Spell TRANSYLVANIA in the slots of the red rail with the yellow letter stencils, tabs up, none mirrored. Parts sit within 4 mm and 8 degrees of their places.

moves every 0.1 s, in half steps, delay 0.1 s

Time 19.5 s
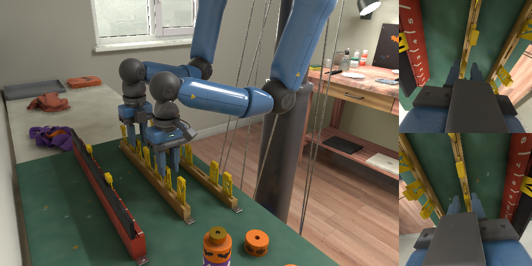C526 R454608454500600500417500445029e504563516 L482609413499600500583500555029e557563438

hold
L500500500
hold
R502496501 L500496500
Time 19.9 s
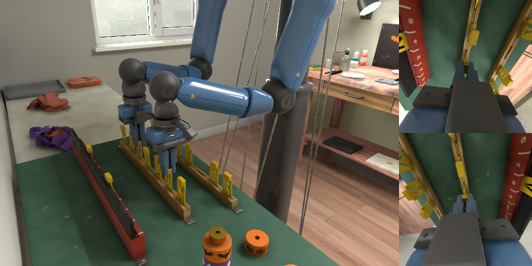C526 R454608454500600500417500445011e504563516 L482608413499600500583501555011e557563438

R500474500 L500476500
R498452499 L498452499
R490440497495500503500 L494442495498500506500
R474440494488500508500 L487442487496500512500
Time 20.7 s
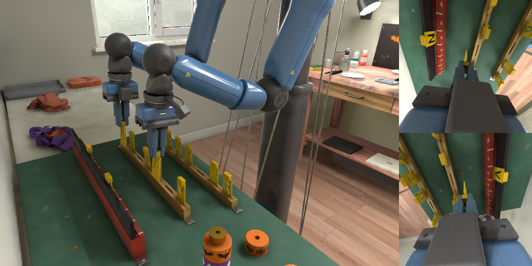C526 R438590454495600494417493445011e494559510 L472591403493600497583508555011e546559432

R398498517507502498500 L434494436502500491500
R404504507508500494500 L437504441505500491500
R418512493507500495500 L446514453504500493500
R439522483504500498500 L458522466
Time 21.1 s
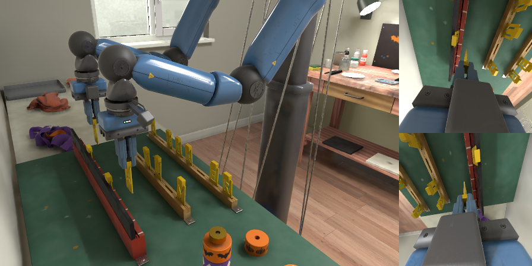C526 R418591456499600499416499445011e482553505 L459591391499600500583501555011e533551424

R463522482 L475522480
R483516489500500500500 L486518491
R497508495
R501502498 L499500502500500500500
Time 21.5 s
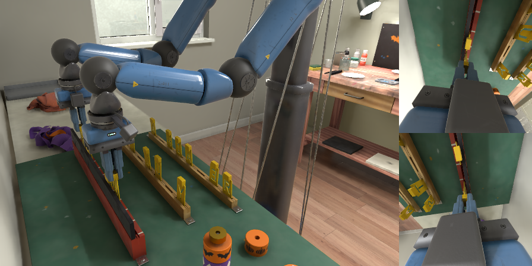C526 R411596452500600500416500445011e474546500 L454596387500600500583500555011e526545421

L502500501
R500500500
L500500500
R500500500
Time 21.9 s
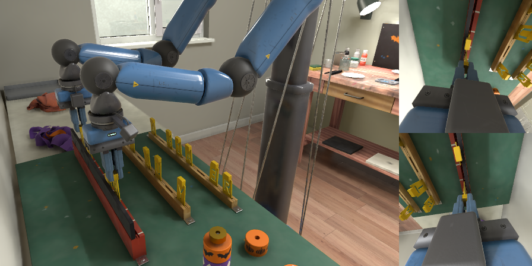C526 R411596452500600500416500445011e474546500 L454596387500600500583500555011e526545421

hold
hold
hold
R502510501 L500510500
R502522501499500502500 L500522500
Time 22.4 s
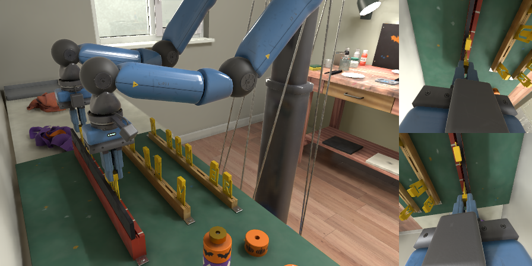C526 R411597452500600500416500445011e474546501 L454597387500600500583500555011e526545421

R500528500 L500526500
R500528500 L500528500
R497522500501500498500 L500524500501500498500
R496514499503500497518 L498516499503500497518
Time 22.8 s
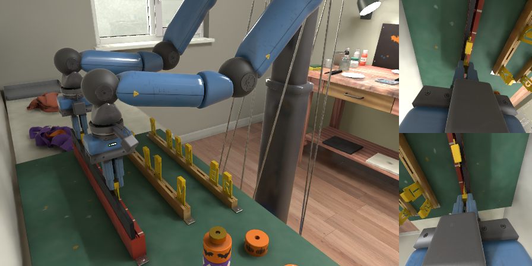C526 R411602452500600500416500445011e475547501 L454602387500600500583500555011e526546421

R498506499503500497500 L497506497503500497500
hold
R500500500 L500500500
R500500500
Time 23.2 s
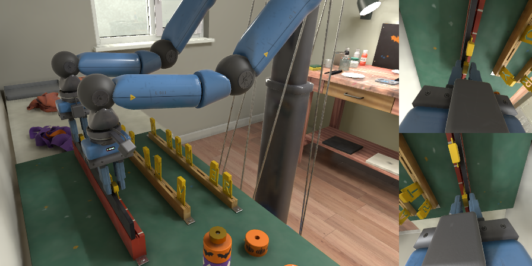C526 R410604452501600501416502445027e473545500 L453604386502600502583497555028e524544420

hold
R500494500 L502496501
R500476500 L500476500
R504460501 L502458501
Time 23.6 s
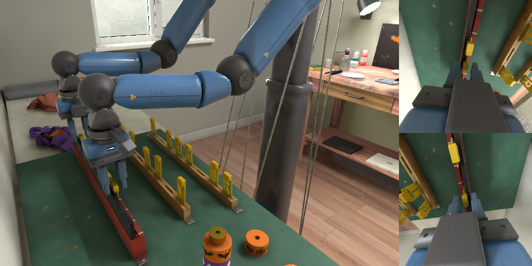C526 R410603452501600501416502445029e473545500 L454603387502600501583497555029e525544420

R525462505 L512462504
R551474508 L526476509499500502500
R578486512499500502500 L545486514
R600494517 L562492519
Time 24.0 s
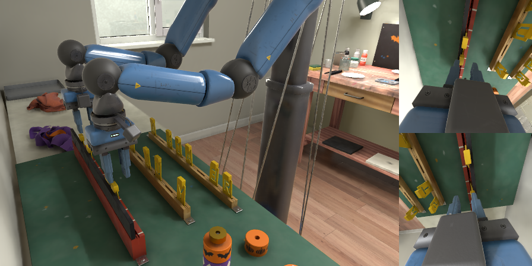C526 R417596453501600501416501445029e477549502 L457596388501600501583499555029e527546421

R609498519496500502500 L570498521
R609502519493500505500 L572502523499500502500
R607506518493500505500 L572506523
R607508518495500503500 L571510524499500502500
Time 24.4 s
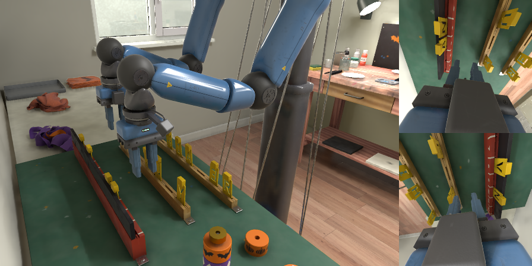C526 R441595457497600497416496445029e494559511 L473596393500600500583500555029e540555426

R607510518496500502500 L565514522499500502500
R607512518 L559516520
R607514518500500497500 L549516516501500498500
R604518518501500496500 L537516512
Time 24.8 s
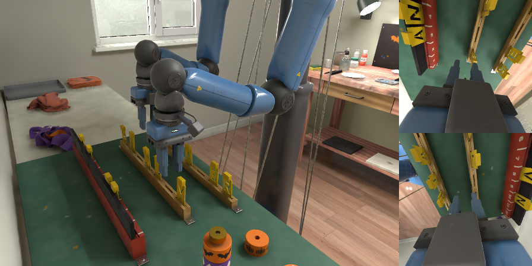C526 R465598461496600495416493446029e510565524 L487599397499600499583501555029e554562433

R593522516505500494500 L522514508
R577524514508500494500 L510512503
R552524509507500495500 L503506500
R527520504505500497500
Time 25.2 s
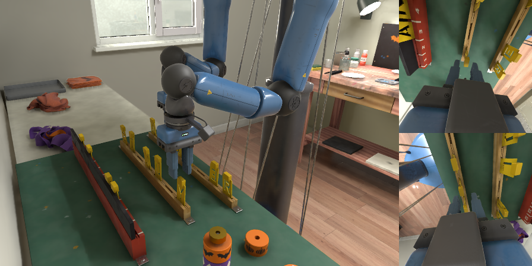C526 R485603465499600499416498446029e519566535 L491601399499600500583501555029e560563435

R510512500
R503504500
hold
hold
hold
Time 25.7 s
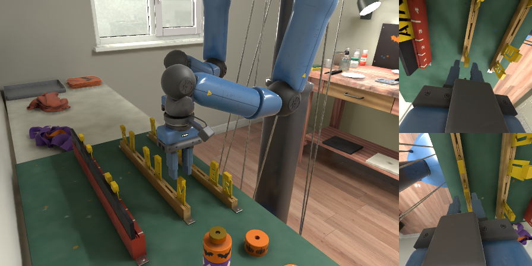C526 R486604465500600500416500445029e519566535 L491601399499600500583501555029e560563435

R500518500 L500518500
R498534499 L499534502
R500532500 L502534501
R500522500 L502524501
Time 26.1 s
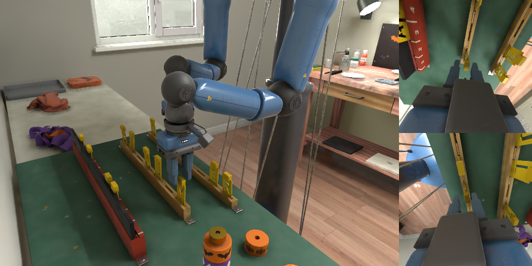C526 R486609465500600500416500445029e519566536 L491606399500600500583500555029e560564435

R500512500
L500502500
hold
R502500501500500500471 L500500500500500500471
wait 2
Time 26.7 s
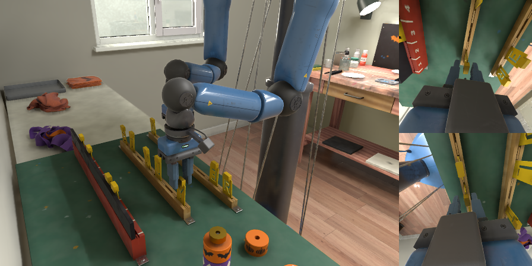C526 R486611465500600500416500445029e519566536 L491609399500600500583500555029e561564436

L500498500
hold
hold
hold
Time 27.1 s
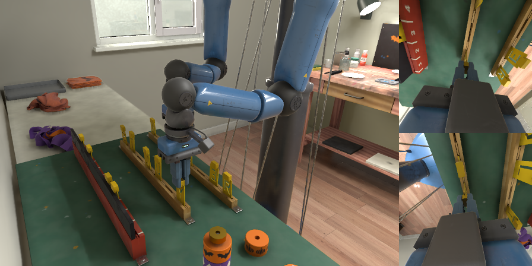C526 R486611465500600500416500445011e519566536 L491609399500600500583500555011e561564436

hold
R500494500 L500496500
R500474500 L500476500
R500452500497500500500 L500454500
R501442506489500504500 L496448499497500503500
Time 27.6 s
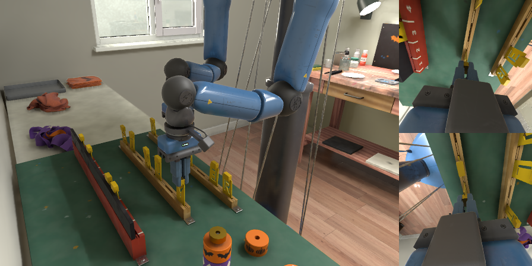C526 R486609465500600500416500445011e519566536 L491606399500600500583500555011e561564436

R500440510482500509500 L490454497495500509500
R496438512481500510500 L477462497495500509500
R484436510481500510500 L464468497496500507500
R458438507483500512500 L449474502498500506500
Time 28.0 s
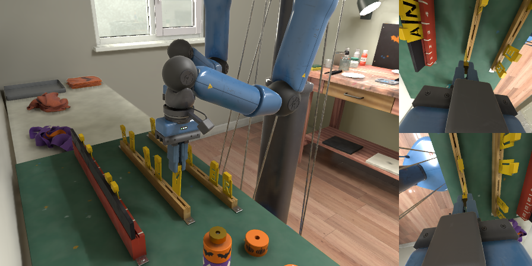C526 R486595467494599489417489446011e521566541 L488596398495600497583506555011e559563435

R432442504487500513500 L437480511
R411456508493500512500 L434486521
R400470511498500512500 L436490531503500500500
R399482513502502510500 L441492537
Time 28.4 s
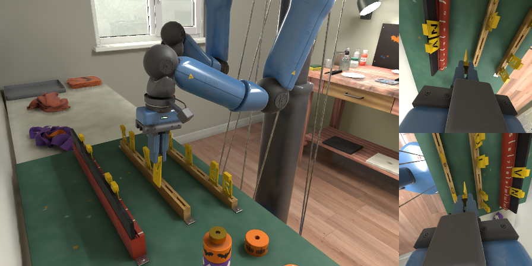C526 R469582469485596478418476448011e519566535 L474591401492600496583508555011e547559432

R399490513505502509500 L443492541503500497500
R397496512505502507500 L443494541502500494500
R396500508506502505500 L444496540504500493500
R398506502507500501500 L441498537502500494500
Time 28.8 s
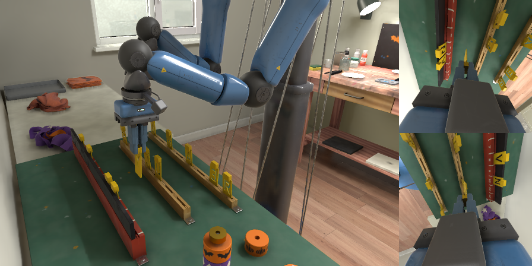C526 R450580471480596481419473448011e512565528 L462590409495600498583505555011e538556433

R400512496510500498500 L439498533502500494500
R401518489512502492500 L440502526
R407524481513500487500 L439506518
R413530473514500483500 L441510506
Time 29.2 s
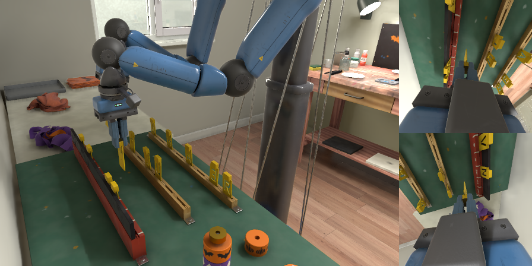C526 R427583471483598488418479447011e495561519 L449590417500600500583500555011e526548433

R422536470515500479500 L448512494
R436538468512500482500 L463516488
R452538471509500489500 L475518487
R471532482504500495500 L486514491500500500500
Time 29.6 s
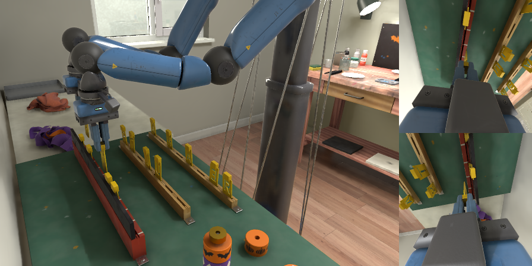C526 R408592464499600499416498445011e473548506 L437594416500600500583500555011e515539432

R488520490 L494508495
R498510496500500500500
R501502498
hold
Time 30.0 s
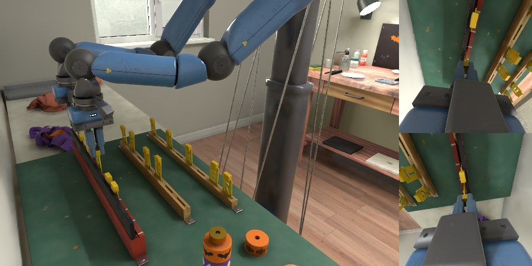C526 R405596462500600500417500445011e471546505 L436596415500600500583500555011e514538431

hold
hold
R500512500 L499510502
R500522500 L499522502501500498500
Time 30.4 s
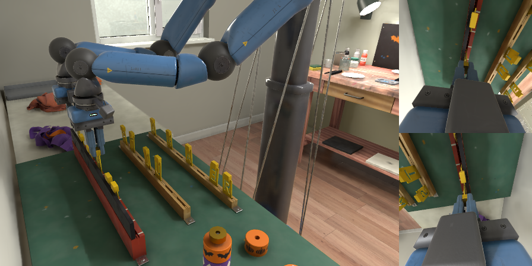C526 R404596462500600500417500445011e471547505 L435596415500600500583500555011e514538431

R500528500 L500526500
R500528500 L500526500
R498522499501500498500 L498524499501500498500
R497516497503500497518 L497516497503500497518
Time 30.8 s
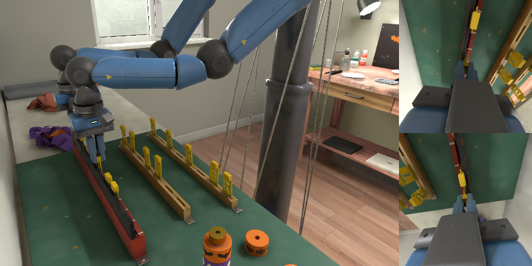C526 R404602462501600501417501445011e471546504 L435602415501600500583499555011e512536431

L497508497503500497500
hold
hold
hold
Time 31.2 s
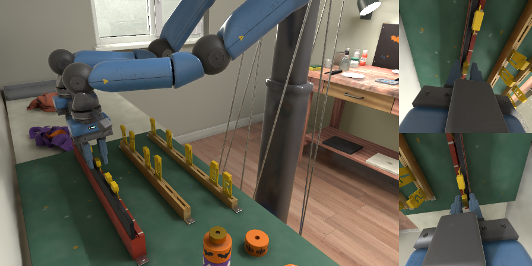C526 R404604461502600502417502445029e470545504 L435604414503600502583496555029e510534430

L502498501
R503496500 L502494501
R503478500 L502476501
R503458503 L502458504499500502500
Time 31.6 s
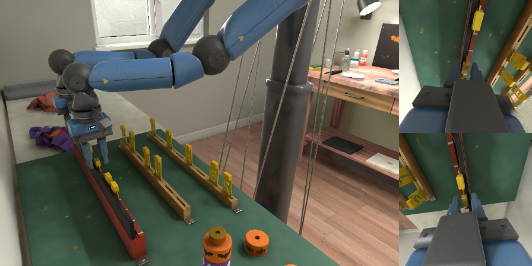C526 R404603461502600501417502445029e471546504 L435603415503600502583497555029e511534430

R507456514 L507462523
R516468528497500503500 L511474550
R528476548495500506500 L515486579
R538480564492500509500 L519494600499500502500
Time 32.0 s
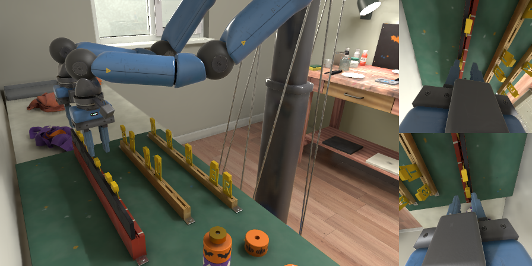C526 R406595464500600501416501445029e473548506 L436596420502600501583498555029e514538433

R544484572491500514500 L522500609
R546488574490500515500 L521504610
R544490572491500514500 L521510607
R541494567493500512500 L521514605
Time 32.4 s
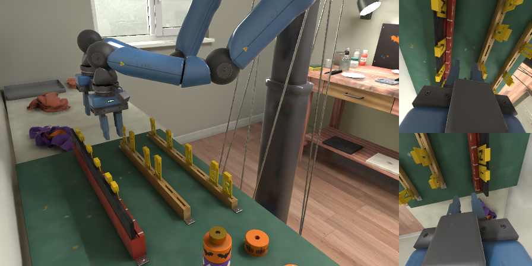C526 R415591479491599494417489445029e487559518 L440596443501600500583499555029e519544444

R534496556495500509500 L519518593499500502500
R527496546496500505500 L516518578
R519498531497500503500 L512518551
R510500519 L507516526502500501500
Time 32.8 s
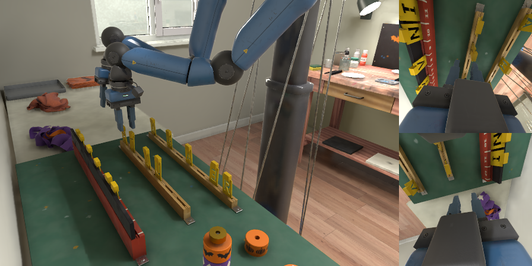C526 R423590492483598489418480446029e500564527 L445599464500600499583500555029e523547453

R504500508 L502510510
R502500501 L500502503
hold
hold
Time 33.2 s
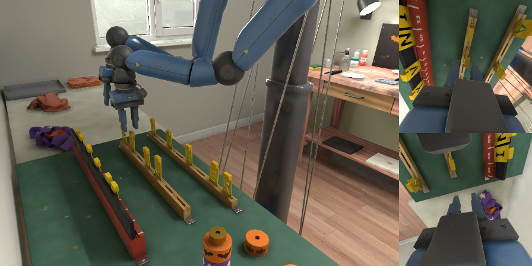C526 R424590495483598488418479446029e503564528 L445602468500600500583500555029e524547454

hold
L502518501
L503534500
R500500500 L501532498
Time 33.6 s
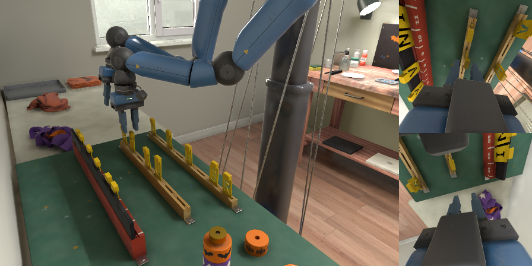C526 R424590495483598489418479446029e503564528 L446605468500600500583500555029e524547454

L501522498
L500510500
L500504500
hold
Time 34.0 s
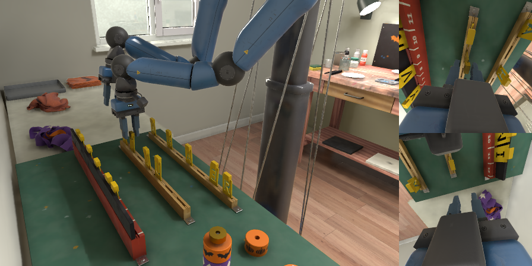C526 R424590495483598489418479446029e503564528 L445609468500600500583500555029e524548454

L502500501500500500471
hold
hold
hold
hold
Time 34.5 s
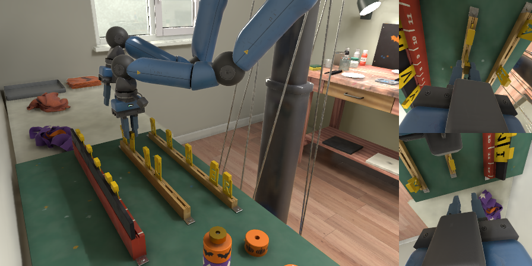C526 R424590495483598489418479446029e503564528 L446609468500600500583500555012e524548454

hold
R502500501 L500494500
R512500504 L500474500
R526504509 L500452497
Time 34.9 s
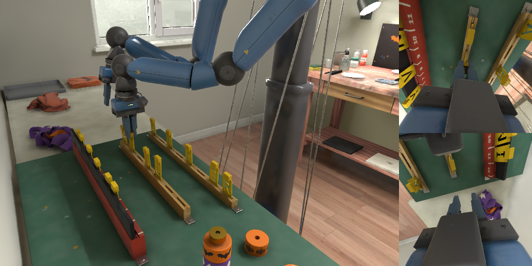C526 R424590495483598489418479446029e503564529 L446608468500600500583500555011e524548454

R547508515503500497500 L491444485
R568514522506500492500 L486446470
R581518525508500491500 L487454443
R585522526508500491500 L494466415
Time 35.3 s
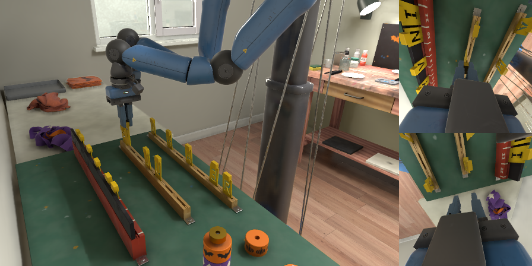C526 R436593499486599492418484446029e511565532 L443596463500600500583500555011e523546453

R582526526507500488500 L508478401
R578530525509500486500 L524486398
R563534521507500488500 L535490400
R546534517506500489500 L541492402
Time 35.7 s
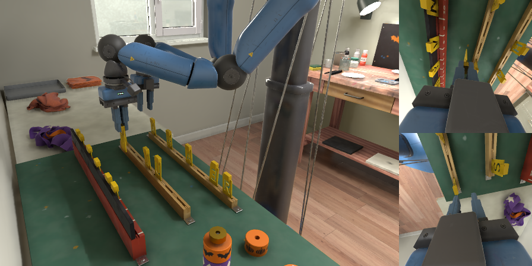C526 R454599505495600498417494445029e525566537 L446591441500600500583500555011e524548444

R526528509505500491500 L543494403499500502500
R512520504 L544496405497500503500
L547498407497500503500
L549498406497500503500
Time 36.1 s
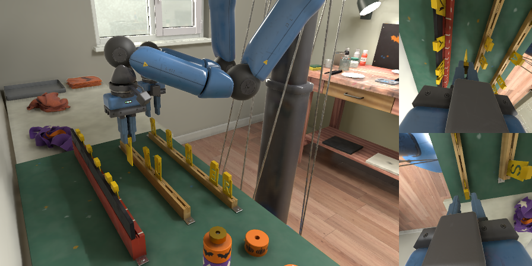C526 R459605507500600500416500445029e529565540 L458590417498600500583502555011e534554435

L547498404497500503500
L544498405497500503500
R500500500 L541498402497500500500
L535502400
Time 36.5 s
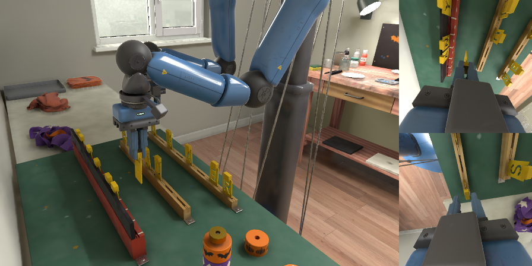C526 R459604506500600500416500445029e529565540 L467590398495600499583505555011e539555429

L523504400501500496500
L510506400502500491500
L491514413
L479522434500500497500
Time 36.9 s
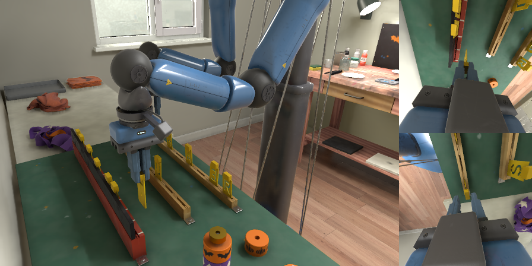C526 R459604506500600500416500445029e529565540 L471591376500600500583500555011e537552419

L478522461500500500500
L483516483
L493508496
L497500500
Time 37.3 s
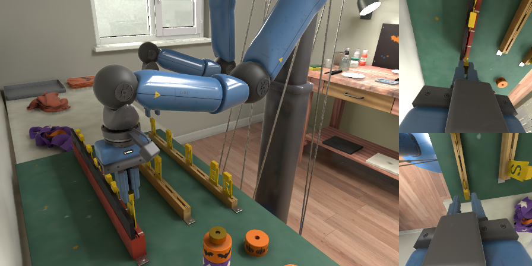C526 R459605506500600500416500445029e529565540 L466596368500600500583500555011e532547413

L499500502
hold
hold
hold
R500510500 L500510503
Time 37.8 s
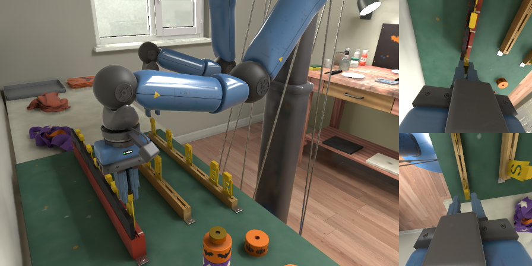C526 R459604506500600500416500445029e529565540 L466596368500600500583500555011e532546413

R502518501 L500522503
R502522501 L500528500
R500524500 L500528500
R500520500 L498522499501500498500
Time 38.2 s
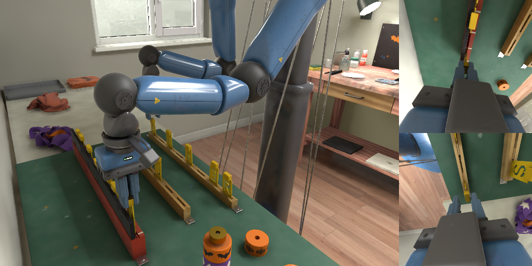C526 R459609507500600500416500445029e530565540 L466601368500600500583500555011e532547413

R500514500 L497516497504500495500
R500508500
L500502500
hold
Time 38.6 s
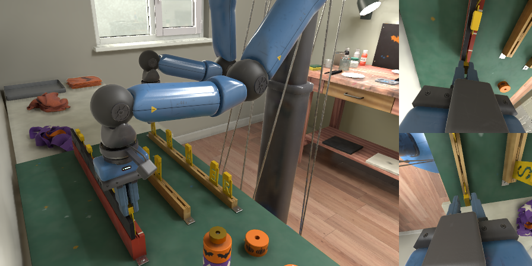C526 R459611506500600500416500445029e531565540 L466604368502600502583497555011e530545412

R502498501500500500471 L500498500500500500518
hold
R500500500
hold
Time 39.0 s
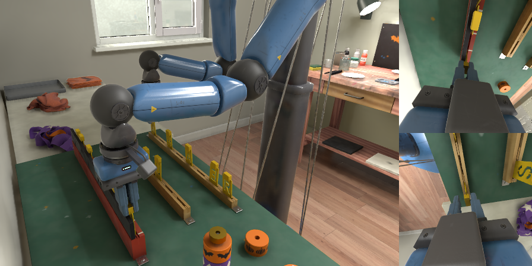C526 R459611507500600500416500445019e531565540 L466604368502600502583497555017e530545412

hold
hold
R500496500 L500496500
R500476500 L500478500
R500452500 L500458503
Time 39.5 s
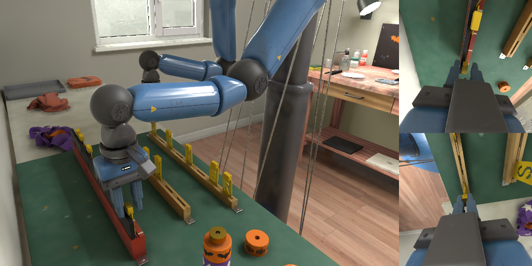C526 R459611507500600500416500445011e531565540 L466603368502600502583497555029e530545412

R504438501495500509500 L500462516499500502500
R506432502489500520500 L500478531
R501428498488500524500 L500488554
R488426490489500522500 L499492571
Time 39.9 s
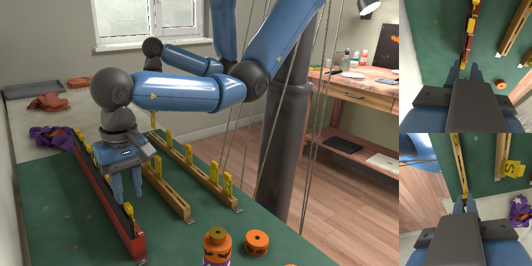C526 R460598507492600496417491445011e533564542 L465596371502600501583498555029e531547414

R464436478490500518500 L498496578
R438446465493500515500 L495498579500500500500
R422462457494500511500 L494502580
R413476452 L495504581500500500500
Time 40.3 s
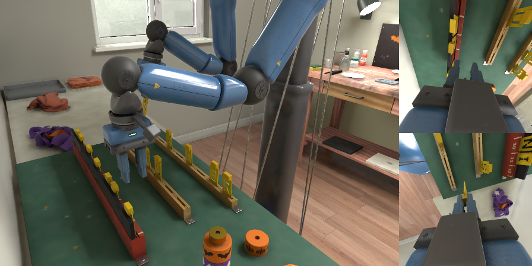C526 R452584502477597489419475447011e528565539 L465595388501600501583499555029e534551423

R411488451499500502500 L497504583
R414494450 L497504583
R416502452501500498500 L498504581
R416510454502500494500 L498504581
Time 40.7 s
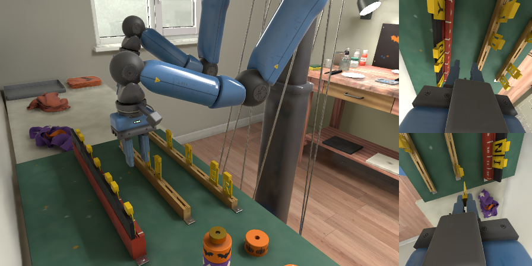C526 R433581491476596488420473447011e508565529 L464596406501600500583499555029e537555431

R417518453504500488500 L498508581
R420524453508500484500 L497510580
R425530456511500480500 L498512576499500502500
R430536459512500476500 L499512571
